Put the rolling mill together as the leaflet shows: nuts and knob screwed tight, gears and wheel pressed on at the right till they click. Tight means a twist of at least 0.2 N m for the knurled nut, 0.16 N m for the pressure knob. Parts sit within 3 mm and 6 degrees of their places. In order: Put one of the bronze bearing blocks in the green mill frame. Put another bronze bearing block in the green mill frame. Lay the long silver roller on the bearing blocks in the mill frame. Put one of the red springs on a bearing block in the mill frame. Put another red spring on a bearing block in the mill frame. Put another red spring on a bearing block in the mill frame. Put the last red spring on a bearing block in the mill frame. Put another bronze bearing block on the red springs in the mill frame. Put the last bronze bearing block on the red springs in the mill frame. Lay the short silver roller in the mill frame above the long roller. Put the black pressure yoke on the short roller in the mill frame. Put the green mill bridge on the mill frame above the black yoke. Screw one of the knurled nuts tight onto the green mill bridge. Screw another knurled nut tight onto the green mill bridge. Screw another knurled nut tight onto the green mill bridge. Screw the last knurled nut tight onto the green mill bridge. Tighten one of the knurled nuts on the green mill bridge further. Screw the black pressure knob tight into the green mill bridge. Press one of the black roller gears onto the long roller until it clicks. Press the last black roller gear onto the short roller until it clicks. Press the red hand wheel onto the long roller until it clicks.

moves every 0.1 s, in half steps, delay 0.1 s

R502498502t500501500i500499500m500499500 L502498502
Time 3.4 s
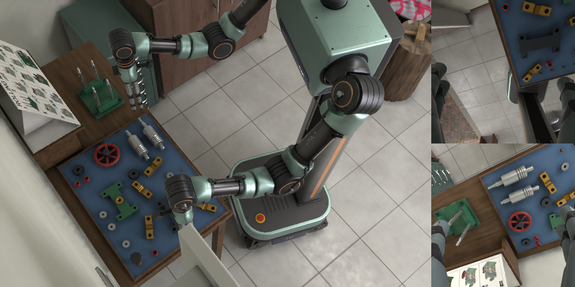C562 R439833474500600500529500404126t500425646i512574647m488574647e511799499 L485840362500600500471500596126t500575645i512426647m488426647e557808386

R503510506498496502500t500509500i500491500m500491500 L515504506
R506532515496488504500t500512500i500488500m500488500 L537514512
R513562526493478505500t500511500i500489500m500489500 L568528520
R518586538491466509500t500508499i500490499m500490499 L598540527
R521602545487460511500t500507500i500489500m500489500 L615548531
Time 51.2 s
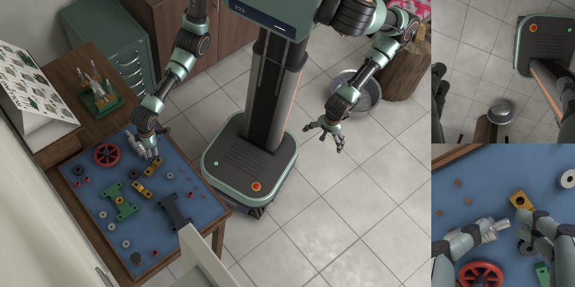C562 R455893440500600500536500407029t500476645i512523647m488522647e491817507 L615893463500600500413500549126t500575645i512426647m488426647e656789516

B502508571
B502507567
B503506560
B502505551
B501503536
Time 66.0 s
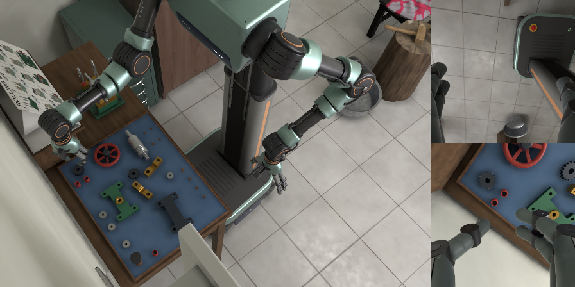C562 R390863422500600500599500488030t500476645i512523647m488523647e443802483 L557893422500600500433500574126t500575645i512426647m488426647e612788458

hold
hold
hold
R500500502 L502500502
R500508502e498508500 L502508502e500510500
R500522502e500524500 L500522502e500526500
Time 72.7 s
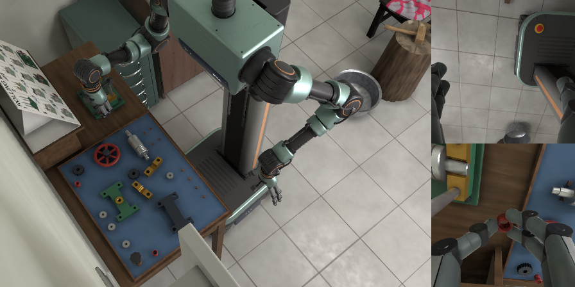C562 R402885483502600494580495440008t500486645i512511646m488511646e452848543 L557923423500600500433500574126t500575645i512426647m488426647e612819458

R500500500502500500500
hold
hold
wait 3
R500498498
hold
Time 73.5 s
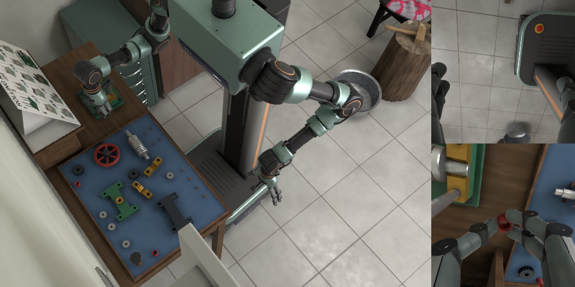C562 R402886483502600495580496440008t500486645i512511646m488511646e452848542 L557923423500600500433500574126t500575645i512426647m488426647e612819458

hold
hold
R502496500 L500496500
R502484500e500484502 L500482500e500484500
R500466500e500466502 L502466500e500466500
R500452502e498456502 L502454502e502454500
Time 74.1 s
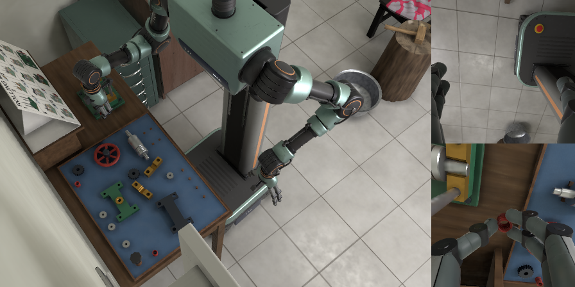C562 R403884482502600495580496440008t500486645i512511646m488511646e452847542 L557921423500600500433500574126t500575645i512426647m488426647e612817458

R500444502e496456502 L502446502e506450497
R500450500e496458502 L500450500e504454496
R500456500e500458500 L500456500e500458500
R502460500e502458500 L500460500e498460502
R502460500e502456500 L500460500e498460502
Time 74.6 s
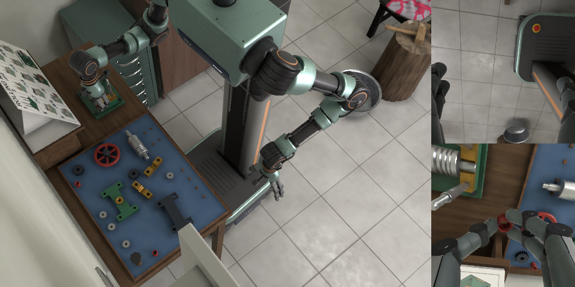C562 R402871482502600495580496440008t500486645i512511646m488511646e451836542 L557909423500600500433500574126t500575645i512426647m488426647e613805457

R500472502e506460501 L500472500e491468505
hold
L502498502
R502500500
hold
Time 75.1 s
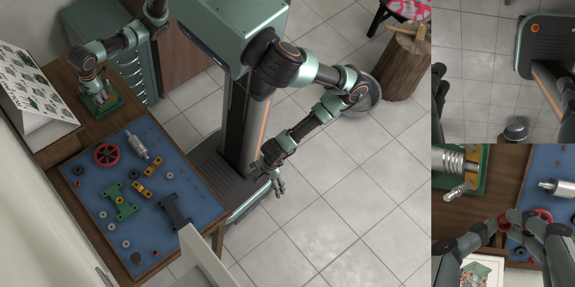C562 R402866483502600495580496440008t500486645i512511646m488511646e452828542 L558903423500600500433500574126t500575645i512426647m488426647e612799458

hold
R504492517 L500498500
R508484539
R511476564500498502500
R513470578
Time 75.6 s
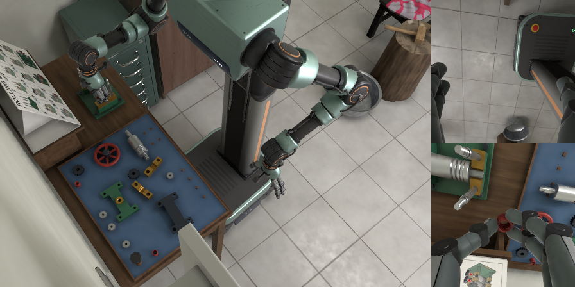C562 R403864488502600495580496440008t500486645i512511646m488511646e451827548 L558903422500600500433500574126t500575645i512426647m488426647e612799458

R514472574
R513478562500500500500
R512482552
R509492541
R507506529
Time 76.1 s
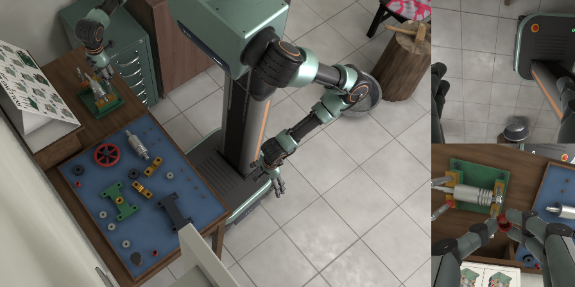C562 R407858505500600496580497440008t500486645i512511646m488511646e438804579 L557903423500600500433500574126t500575645i512426647m488426647e612799458

R504508515
hold
R500500500
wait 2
R500502500
R500506498502500502500
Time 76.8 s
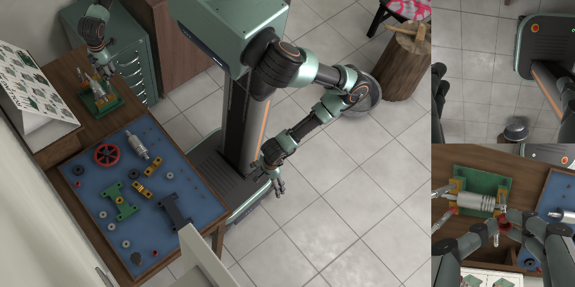C562 R407859508501600495580497440008t500486645i512511646m488511646e434795585 L557903423500600500433500574126t500575645i512426647m488426647e612799458

R502512498
R502516500
R502526500
R500536500
R500540500
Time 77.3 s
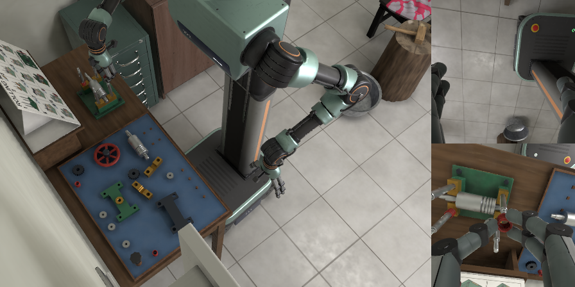C562 R407863508500600496580498440008t500486645i512511646m488511646e439801583 L557903423500600500433500574126t500575645i512426647m488426647e612799458

R500540500
R502548500
R502562498
R500568498
R500566500t500510496i500493498
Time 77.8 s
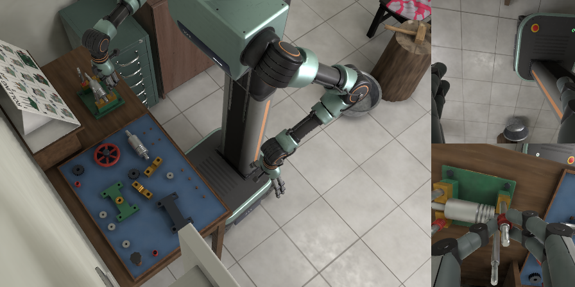C562 R407877508500600496580498440008t500486645i512511646m488511646e451812576 L557903423500600500433500574126t500575645i512426647m488426647e612799458

R500552500
R500536500
R500518500
hold
hold
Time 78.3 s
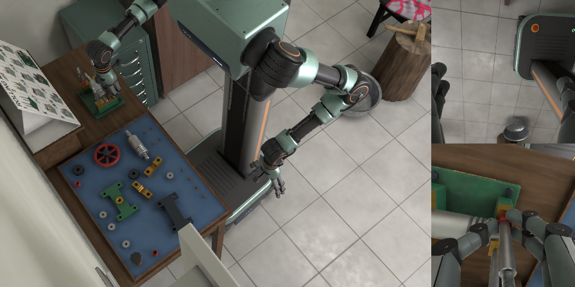C562 R407889508500600496580498440008t500486645i512511647m488511646e457818570 L558903423500600500433500574126t500575645i512426647m488426647e612799458

Rt500509497m500493498
Rt500504499i500497499m500497499
Rt500499500i500501500m500501500
Rt500498500i500502500m500502500
Rt500497500i500503500m500503500
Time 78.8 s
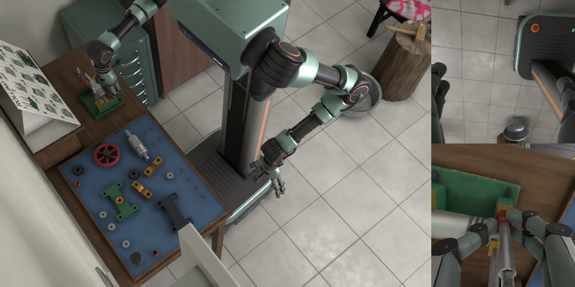C562 R407889508500600496580498440010t500485645i512512647m488512647e458818570 L558903423500600500433500574126t500575645i512426647m488426647e612799458

Rt500496500i500504500m500504500
Rt500494500i500508500m500508500
Rt500496500m500506500
hold
Rt500499500m500502500
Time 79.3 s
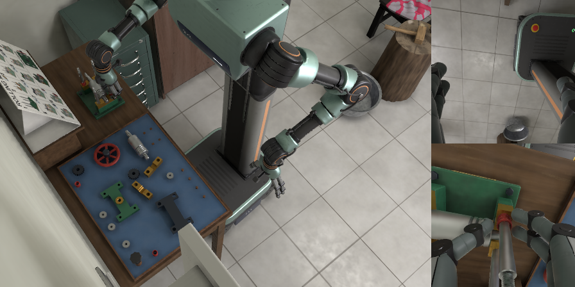C562 R407889508500600496580498440023t500479645i512519647m488519647e458818570 L557903423500600500433500574126t500575645i512426647m488426647e612799458

hold
R500486500
R500468500
R500440500
R500414500t500498500i500501500m500502500
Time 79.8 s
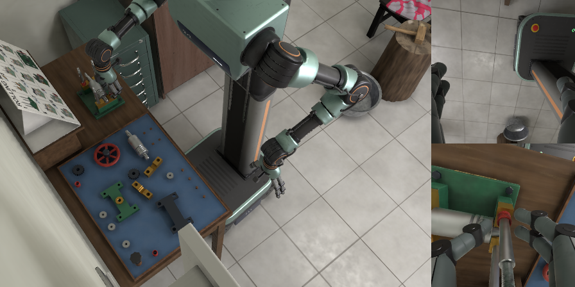C562 R408885508500600496580498440026t500478645i512521647m488521647e454815574 L558903423500600500433500574126t500575645i512426647m488426647e612799458

R498398500i500502500
R498392498500500500500
R496400483496502504500
R492416461491504511500
R487442440488504515500
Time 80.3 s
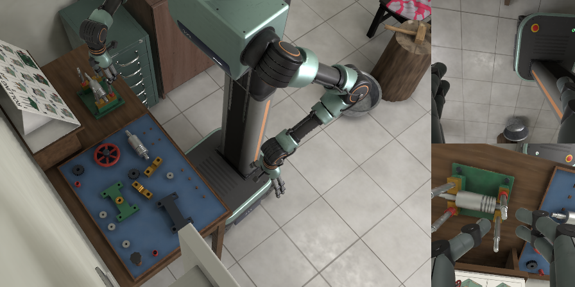C562 R407861507498600495580499440029t500476645i512523647m488523647e438800583 L557903423500600500433500574126t500575645i512426647m488426647e612799458

R484468428486506515500
R484486424486508515500
R481494421486508515500
R479500417489506511500
R478504413491506509500
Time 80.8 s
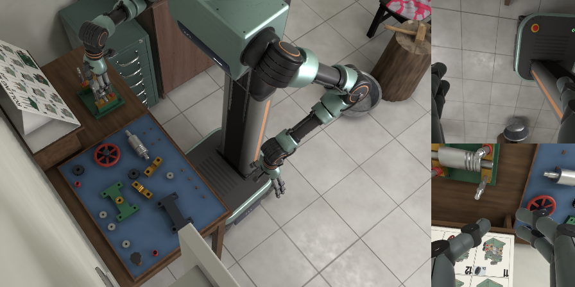C562 R401852486483597483576501435030t500476645i512523647m488523647e451824557 L558903423500600500433500574126t500575645i512426647m488426647e612799458

R475508401493508507500
R470510388495510506500
R469510380498510500500
R466512373502510496500
R466512375507510493500
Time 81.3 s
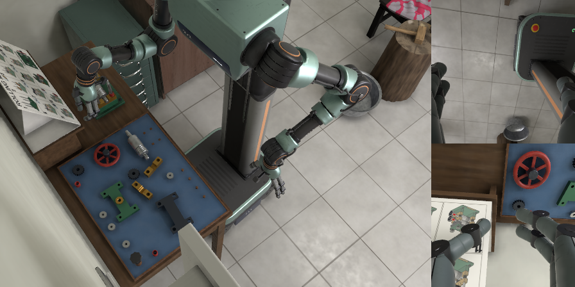C562 R394855457480596480570500429030t500476645i512523647m488523647e459830514 L558903423500600500433500574126t500575645i512426647m488426647e612799458

R466510375510510487500
R468510392512510485500
R474510410512508483500
R478510425512508483500
R479514435512506485500
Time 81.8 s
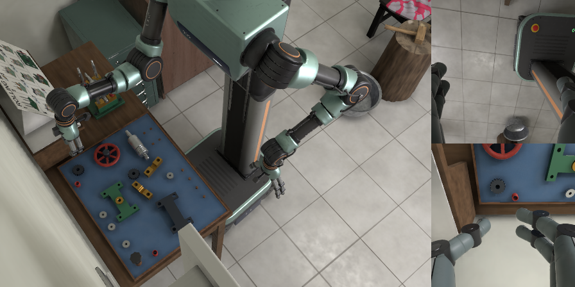C562 R386858428491599492564499423030t500476645i512523647m488523647e444815486 L557903422500600500433500574126t500575645i512426647m488426647e612799458

R484524450512504487500
R491522469509504489500
R497510490
R500502500
hold
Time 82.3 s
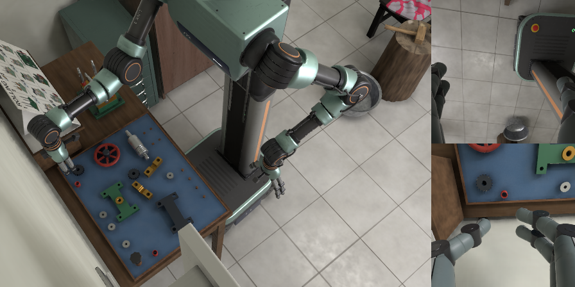C562 R384863418500600501562500421030t500476645i512523647m488523647e436805478 L557903422500600500433500574126t500575645i512426647m488426647e612798458

R502498504
hold
hold
R500500504
R499498506
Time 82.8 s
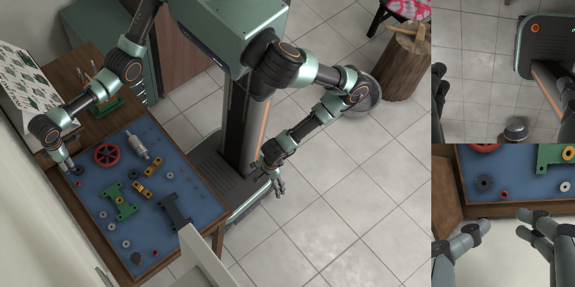C562 R384863418500600500562500421030t500476645i512523647m488523647e436805478 L557903422500600500433500574126t500575645i512426647m488426647e612799458

hold
hold
hold
R502500502
R502506502e500508500 L500506502e500508500
R502518502e500522500 L500520502e500522500
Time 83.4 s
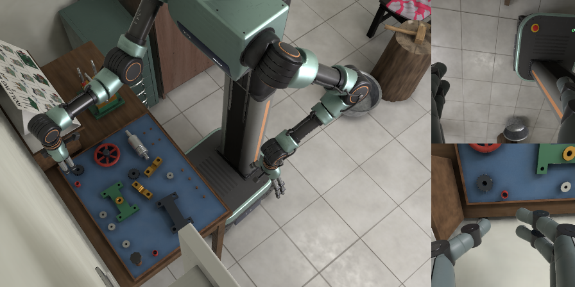C562 R384863418500600500562500421030t500476645i512523647m488523647e436806478 L557903423500600500433500574126t500575645i512426647m488426647e612799458

R500534502e500536500 L500534502e500536500
R500544502e498542500 L500544502e498544500
R500554502e498544500 L502554502e494552503
R500550502e500544500 L502552502e494550501
R500542502e500544500 L500544502e498544500
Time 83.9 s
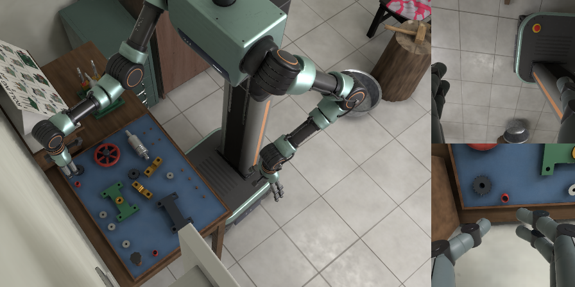C562 R384873418500600500562500421030t500476645i512523647m488523647e436815478 L557914423500600500433500574126t500575645i512426647m488426647e611808458

R502540502e500544500 L500540502e500544500
R502542502e500544500 L500542502e500544500
R502542502e500544500 L502542502e500544498
R500540502e500542500 L500540502e500542498
R500538502e500540500 L500538502e500540498
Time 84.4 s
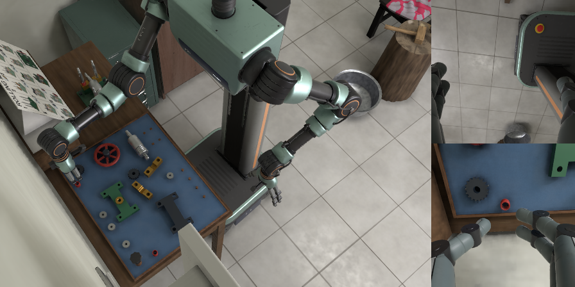C562 R384885418500600500562500421030t500476645i512523647m488523647e436827478 L557926423500600500433500574126t500575645i512426647m488426647e611820458

R500532502e500540500 L500534502e502538498
R500522502e500536500 L502522502e507530495
L502508500
hold
hold
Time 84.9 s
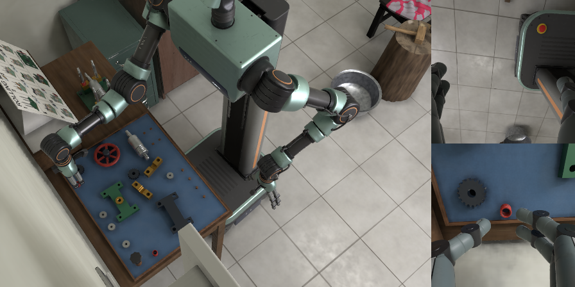C562 R383892418500600500562500421030t500476645i512523647m488523647e436835478 L557933422500600500433500574126t500575645i512426647m488426647e612828457

hold
hold
R502516502
R500532500
R500540500498500500500
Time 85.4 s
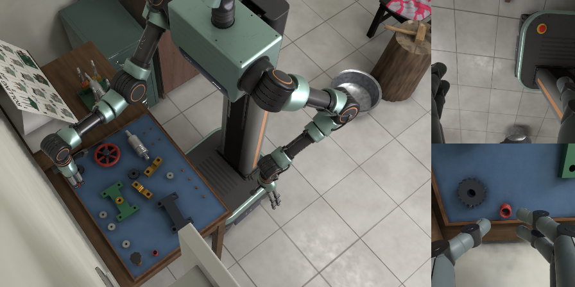C562 R384895418500600500562500421030t500476645i512523647m488523647e435835478 L558933422500600500433500574126t500575645i512426647m488426647e612828458

R500538500
R502532502
R500522502
R500512502
hold
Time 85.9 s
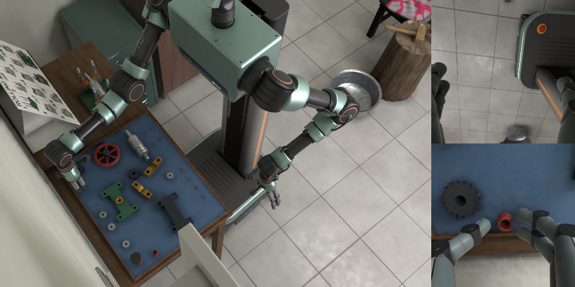C562 R383904418500600500562499421030t500476645i512523647m488523647e434835478 L557933422500600500433500574126t500575645i512426647m488426647e612828458

hold
Rt500504500i500495500m500496500
R502498502i500494500m500495500
Rt500504500i500494500m500495500
Rt500504500i500494500m500495500
Rt500504500i500494500m500495500
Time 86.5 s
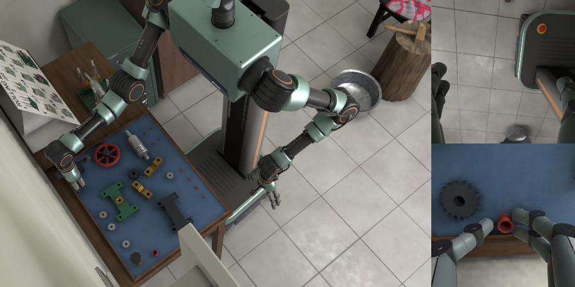C562 R383904418500600499562499421021t500480645i512518647m488518647e434835478 L558933422500600500433500574126t500575645i512426647m488426647e612828458

Rt500504500i500494500m500495500
Rt500504500i500494499m500495500
Rt500504501m500495500
Rt500501499i500498499m500499499
Rt500505498i500495498m500496498
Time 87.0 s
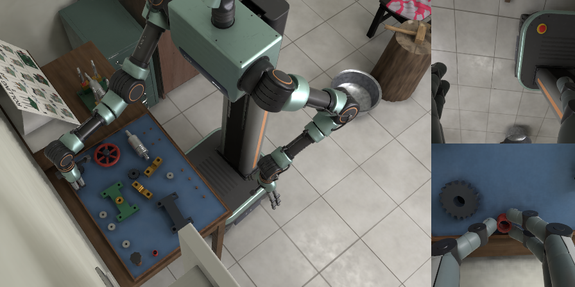C562 R383904418500600499562499421011t500485646i512512647m488513647e434835478 L558933422500600500433500574126t500575645i512426647m488426647e612828458

Rt500509496i500492497m500494497
Rt500510496i500492497m500493497
Rt500510496i500492497m500492497
R500494502i500492497
R500482502
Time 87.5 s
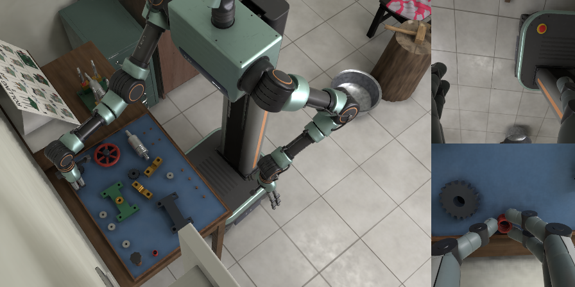C562 R384904418500600499562499421008t500486645i512511646m488512646e434835478 L557933422500600500433500574126t500575645i512426647m488426647e612828458

R502466500498500500500
R509440495492502503500
R513416493483506506500
R510400503475510509500
R506398515473510511500
